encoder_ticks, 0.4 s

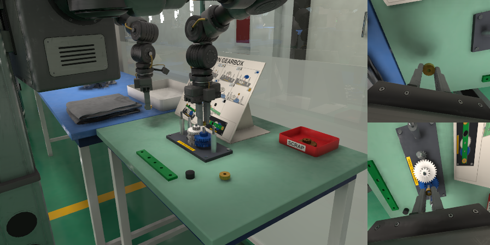R joints 92 10 -114 107 -67 -5 -79, 443 -86 902, 0 0 -100, 100 -9 0, 15. L joints 91 34 -116 120 -67 -12 144, 422 234 893, 0 0 -100, -49 -87 0, 28. Torso joints 796. Base. Camera -143 -775 1220, 56 76 -33, 80 -60 -5
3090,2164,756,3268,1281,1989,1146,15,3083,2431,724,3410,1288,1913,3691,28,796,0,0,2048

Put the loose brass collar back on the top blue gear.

3085,2163,753,3263,1283,1983,1143,0,3083,2431,724,3409,1288,1913,3691,0,796,0,0,2048
